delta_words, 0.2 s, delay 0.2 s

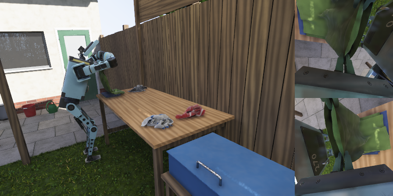R -590 236 2151, -34 94 7, 84 27 47, 7. L -649 225 2273, -27 96 -10, -83 -28 -48, 5. Base. Camera 776, -2 28 96, 100 6 0

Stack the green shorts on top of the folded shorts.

R left 3 down 18 tipnear 1 ccw 1 tipleft 1 open 1 L left 5 down 20 near 1 tipnear 1 ccw 1 tipleft 1 close 1 B500500500
